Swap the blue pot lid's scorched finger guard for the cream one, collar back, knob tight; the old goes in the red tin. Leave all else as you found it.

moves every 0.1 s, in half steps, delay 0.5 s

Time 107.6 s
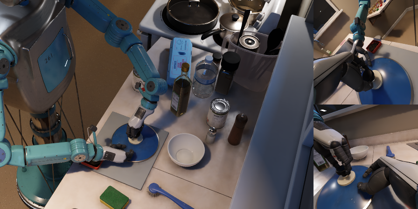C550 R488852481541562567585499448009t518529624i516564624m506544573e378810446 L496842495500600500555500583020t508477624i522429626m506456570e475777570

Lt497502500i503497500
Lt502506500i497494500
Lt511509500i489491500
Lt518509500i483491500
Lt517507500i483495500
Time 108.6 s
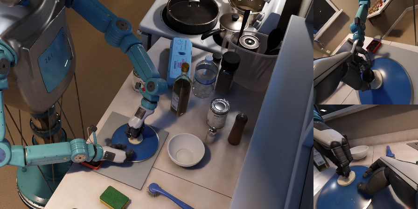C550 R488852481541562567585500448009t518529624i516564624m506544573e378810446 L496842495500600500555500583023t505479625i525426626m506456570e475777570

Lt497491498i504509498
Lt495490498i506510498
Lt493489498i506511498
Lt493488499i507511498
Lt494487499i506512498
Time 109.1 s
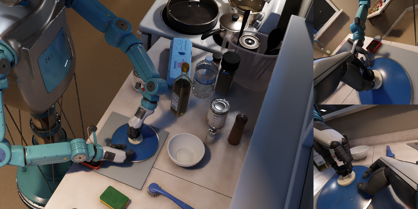C550 R488852481541562567585500448009t518529624i516564624m506544573e378810446 L496842495500600500555500583021t515478625i515428626m506456570e475777570

Lt495486499i504513498
Lt498486499i502512498
Lt496496500i504504500
Lt496499500i504500500
Lt496501500i503498500
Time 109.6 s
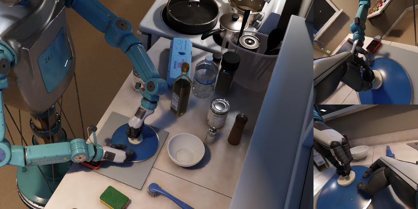C550 R488852481541562567585500448009t518529624i516564624m506544573e378810446 L496842495500600500555500583019t506477624i524430626m506456570e475777570

Lt500504500i500496500
Lt507508500i492492500
Lt516510500i485491500
Lt518508500i482493500
Lt513503499i487498499
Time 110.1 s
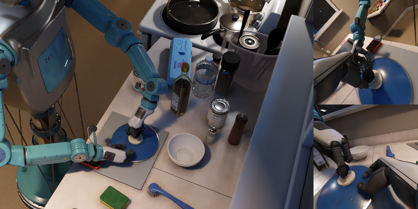C550 R488852481541562567585499448009t518529624i516564624m506544573e378810446 L496842495500600500555500583011t496471624i534435626m506456570e475777570

Lt507496499i494505499
Lt503491499i499510499
Lt501489499i500511499
Lt498491499i501509499
Lt497491499i503509499
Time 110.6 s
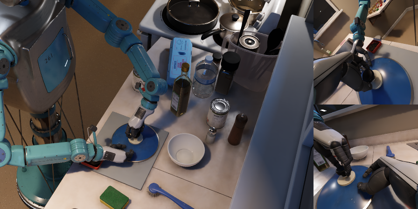C550 R488852481541562567585500448009t518529624i516564624m506544573e378810446 L496842495500600500555500583025t509480625i521425626m506456570e475777570

Lt496490498i505509498
Lt494489498i506510498
Lt493488499i507511498
Lt493487499i506512498
Lt495486499i506513498
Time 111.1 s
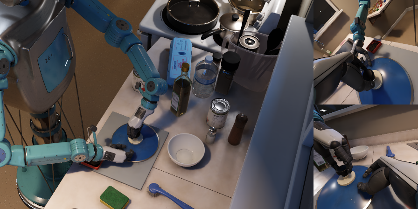C550 R488852481541562567585500448009t518529624i516564624m506544573e378810446 L496842495500600500555500583021t515478624i515428625m506456570e475777570

Lt497486499i503513498
Lt499487499
Lt496498500i503502500
Lt495501500i503498500
Lt497503500i502497500
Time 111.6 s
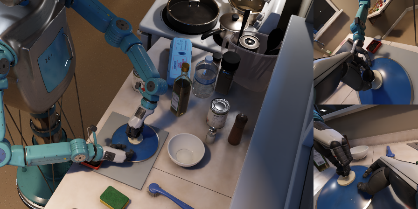C550 R488852481541562567585499448009t518529624i516564624m506544573e378810446 L496842495500600500555500583017t504476625i526431626m506456570e475777570

Lt504506500i496493500
Lt513509500i488491500
Lt519509500i483492500
Lt516506499i485496499
Lt509499499i491502499
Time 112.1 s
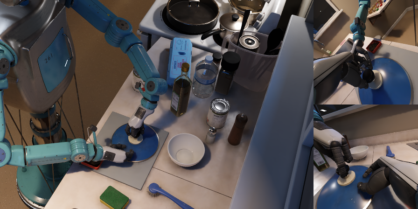C550 R488852481541562567585499448009t518529624i516564624m506544573e378810446 L496842495500600500555500583011t495471624i534435626m506456570e475777570

Lt504493499i497508499
Lt502489499i500511499
Lt499490499i501510499
Lt498491499i502509499
Lt496491499i504509499
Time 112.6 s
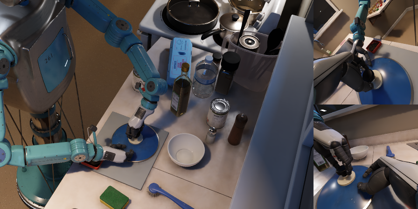C550 R488852481541562567585500448009t518529624i516564624m506544573e378810446 L496842495500600500555500583026t512481625i518425625m506456570e475777570

Lt495490498i506510498
Lt493488498i507511498
Lt493487499i507512498
Lt494486499i505512498
Lt496486499i504513498
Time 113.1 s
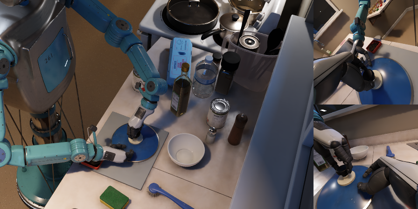C550 R488852481541562567585500448009t518529624i516564624m506544573e378810446 L496842495500600500555500583021t514478624i516428625m506456570e475777570

Lt498487499
Lt496496500i503503500
Lt496500500i504499500
Lt496502500i503498500
Lt501505500i499495500
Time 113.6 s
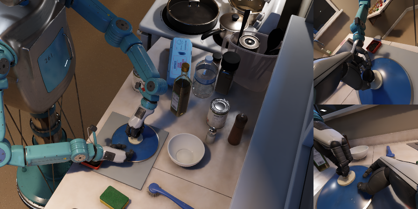C550 R488852481541562567585499448009t518529624i516564624m506544573e378810446 L496842495500600500555500583013t500473624i530434626m506456570e475777570

Lt509508500i491492500
Lt517509500i484491500
Lt518508500i482494500
Lt512502499i488499499
Lt506495499i495506499
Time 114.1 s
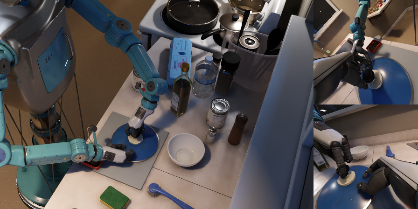C550 R488852481541562567585500448009t518529624i516564624m506544573e378810446 L496842495500600500555500583012t494472624i535434626m506456570e475777570

Lt503490499i500510499
Lt499490499i501510499
Li502509499
Lt497491498i503509498
Lt496490498i505510498
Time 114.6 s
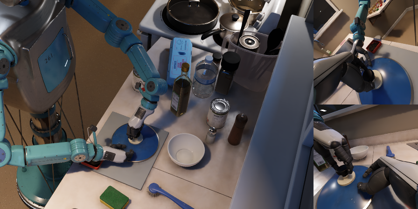C550 R488852481541562567585500448009t518529624i516564624m506544573e378810446 L496842495500600500555500583025t514481624i515426625m506456570e475777570

Lt494489498i507510498
Lt493488499i507511498
Lt493487499i506512498
Lt495486499i504513498
Lt497486499i502513498
Lt496495500i504504500
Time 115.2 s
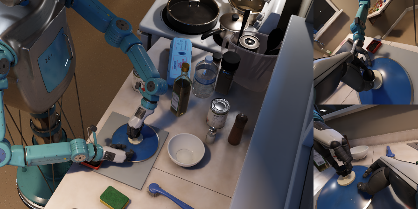C550 R488852481541562567585500448009t518529624i516564624m506544573e378810446 L496842495500600500555500583021t512478624i518429625m506456570e475777570

Lt496498500i504501500
Lt496501500i504498500
Lt498503500i501497500
L500502500t505507500i494493500
Lt514509500i486491500
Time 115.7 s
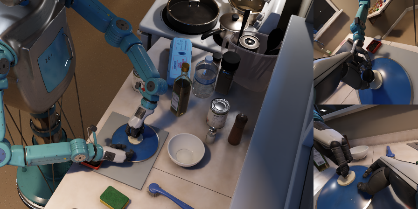C550 R488852481541562567585499448009t518529624i516564624m506544573e378810446 L496842495500600500555500583012t499472624i531435625m506456570e475777570

Lt519509500i482492500
Lt516504500i486497500
Lt509498499i493504499
Lt503492499i498509499
Lt501489499i500511499
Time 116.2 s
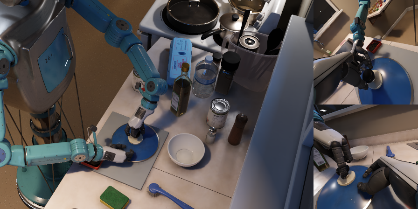C550 R488852481541562567585500448009t518529624i516564624m506544573e378810446 L496842495500600500555500583015t495474624i534432626m506456570e475777570

Lt499490499i501509499
Lt497491498i502509498
Lt496490498i504509498
Lt494490498i506510498
Lt493488498i507511498
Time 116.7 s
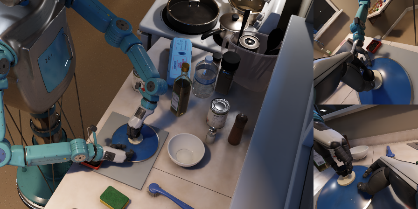C550 R488852481541562567585500448009t518529624i516564624m506544573e378810446 L496842495500600500555500583023t515479624i515428625m506456570e475777570

Lt493487499i507512498
Lt494486499i506513498
Lt496485499i504513498
Lt498486499i501512498
Lt496496500i503502500
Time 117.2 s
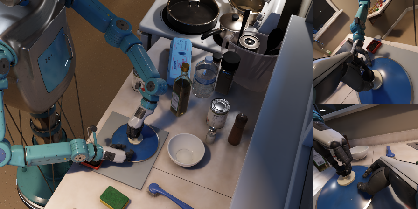C550 R488852481541562567585499448009t518529624i516564624m506544573e378810446 L496842495500600500555500583020t510478624i521429626m506456570e475777570

Lt495500500i503498500
Lt497502500i503497500
Lt502505500i497494500
Lt511509500i489491500
Lt518510500i483491500
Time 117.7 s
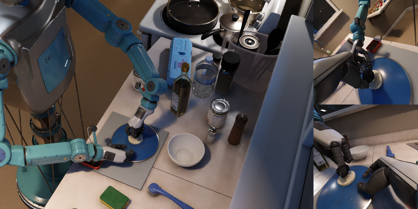C550 R488852481541562567585499448009t518529624i516564624m506544573e378810446 L496842495500600500555500583010t497471624i533436625m506456570e475777571

Lt518507500i484494500
Lt511500499i490501499
Lt505494499i496507499
Lt501490499i499511499
Lt499490499i501510499
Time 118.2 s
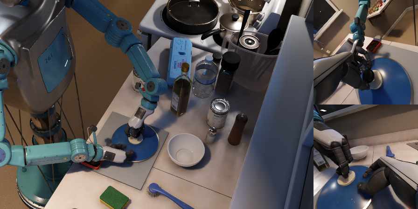C550 R488852481541562567585500448009t518529624i516564624m506544573e378810446 L496842495500600500555500583020t501477625i528428626m506456570e475777570

Lt498491499i502509499
Lt497491498i504509498
Lt495490498i505509498
Lt493489498i506510498
Lt493487499i507511499
Lt493486499i506512498
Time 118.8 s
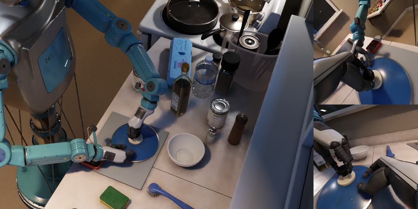C550 R488852481541562567585500448009t518529624i516564624m506544573e378810446 L496842495500600500555500583021t515479625i515429625m506456570e475777570

Lt495485499i504513498
Lt497486499i502512498
Lt496495500i504504500
Lt496499500i504500500
Lt496501499i504498500
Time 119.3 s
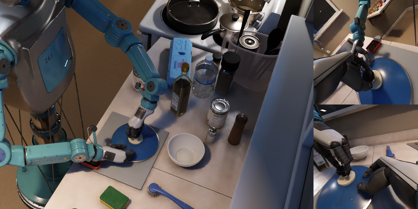C550 R488852481541562567585499448009t518529624i516564624m506544573e378810446 L496842495500600500555500583019t506477624i524430626m506456570e475777570

Lt499503500i500496500
Lt507508500i493492500
Lt516510500i485491500
Lt519508500i482493500
Lt514503499i487498499
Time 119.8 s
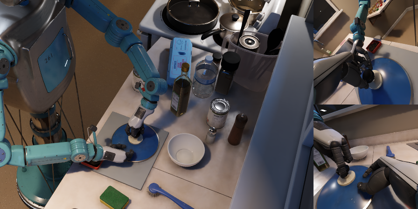C550 R488852481541562567585499448009t518529624i516564624m506544573e378810446 L496842495500600500555500583011t496471625i534436626m506456570e475777571

Lt507496499i493504499
Lt503491499i499509499
Lt501490499i500510499
Lt499491499i502509499
Lt497491499i503509499
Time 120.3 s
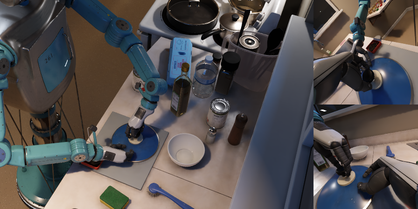C550 R488852481541562567585500448009t518529624i516564624m506544573e378810446 L496842495500600500555500583025t508480625i522425626m506456570e475777570

Lt496490499i505509499
Lt494489498i506510498
Lt493488498i506511498
Lt493487499i506512498
Lt494486499i505513498
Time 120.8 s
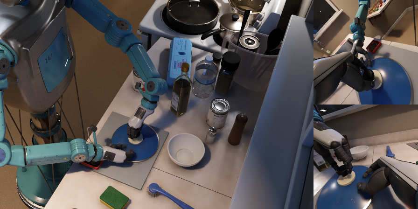C550 R488852481541562567585500448009t518529624i516564624m506544573e378810446 L496842495500600500555500583021t515478624i516429625m506456570e475777570

Lt496485499i503512498
Li501511498
Lt496497500i504501500
Lt496501500i504498500
Lt497503500i502497500
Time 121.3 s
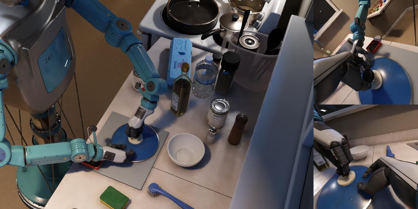C550 R488852481541562567585499448009t518529624i516564624m506544573e378810446 L496842495500600500555500583015t501475625i529433626m506456570e475777571

Lt504506500i496493500
Lt513509500i488491500
Lt519509500i482491500
Lt516505499i484496500
Lt510499499i491502499
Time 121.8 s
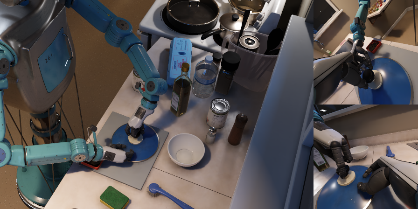C550 R488852481541562567585499448009t518529624i516564624m506544573e378810446 L496842495500600500555500583011t494472624i535435626m506456570e475777570

Lt504493499i497508499
Lt501490499i500511499
Lt499490499i501510499
Lt498491499i503509499
Lt496491498i504509498
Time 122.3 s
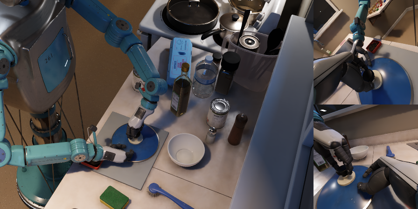C550 R488852481541562567585500448009t518529624i516564624m506544573e378810446 L496842495500600500555500583026t513481624i516425626m506456570e475777570

Lt495490498i506510498
Lt493489499i506510498
Lt493487499i507511498
Lt494486499i506512498
Lt496485499i504513498
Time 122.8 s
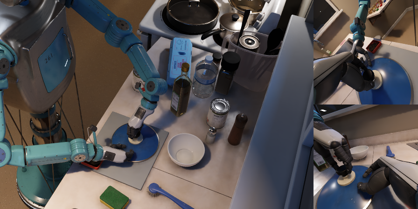C550 R488852481541562567585499448009t518529624i516564624m506544573e378810446 L496842495500600500555500583021t514478624i516429626m506456570e475777570

Lt498486499i501512498
Lt501490500i500509499
Lt499496500i501503499
Lt496500500i503498500
Lt496502500i502497500
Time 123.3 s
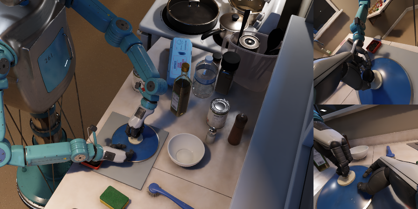C550 R488852481541562567585499448009t518529624i516564624m506544573e378810446 L496842495500600500555500583015t501474624i529433625m506456570e475777571

Lt502506500i498494500
Lt511509500i490491500
Lt518509500i483491500
Lt517507499i483494500
Lt499499500i501501500m500500501
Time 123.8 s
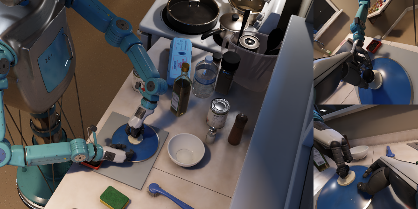C550 R488852481541562567585499448009t518529624i516564624m506544573e378810446 L496842495500600500555500583011t495471624i535435625m506456570e475777571

Lt503501500i496499500m500501504
Lt503501500
Lt507492500i494500500
Lt503492500i497505500
Lt501497500i499505500
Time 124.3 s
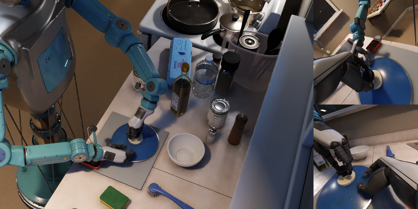C550 R488852481541562567585500448009t518529624i516564624m506544573e378810446 L496842495500600500555500583026t512481625i518425626m506456570e475777570

Lt501500499i500506499
Lt501493498
Lt501488498i501507499m500500497
hold
Lm500500497
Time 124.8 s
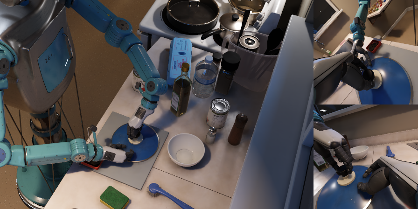C550 R488852481541562567585500448009t518529624i516564624m506544573e378810446 L496842496500600500555500583021t514478625i515426626m506457574e475777570

Lt501490498m500500497
Lm500500497
hold
Lm500500497
hold
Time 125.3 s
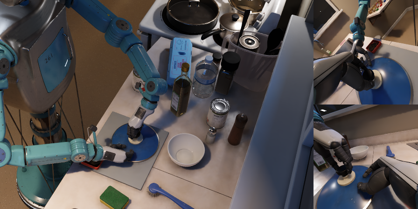C550 R488852481541562567585500448009t518529624i516564624m506544573e378810446 L496842495500600500555500583020t514477625i515427626m506457571e475777570

hold
Lm500499498
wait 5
Lt500497499i500503499m500500501
Lt500504500i500496500m500500502
Lt500504500i500495500m500500503
Lt501503500i499496500m500500503
Lt502502500m500500503
Lt502501500i498499500
Lt502499500i499501500m500500502
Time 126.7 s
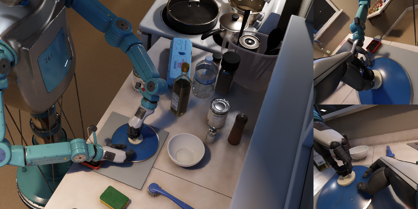C550 R488852481541562567585500448009t518529624i516564624m506544573e378810446 L496842495500600500555500583022t514478625i515427626m507455565e475777570

Lt501496500i500504500
Lt500491499i501509499
Lt500489499i501511499m500500501
Lt498490499i502509499
Lt497491499
Lt495491499i504508499
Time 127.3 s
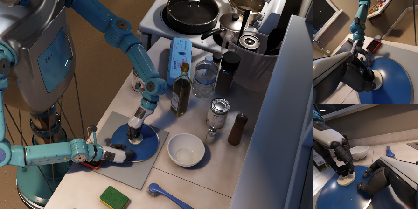C550 R488852481541562567585500448009t518529624i516564624m506544573e378810446 L496842495500600500555500583028t516482625i513423626m506456569e475777570

Lt494490499i506509499m500500501
Lt492489498i507510498
Lt492487498i507511498
Lt493486499i506511498
Lt495485499i505512498
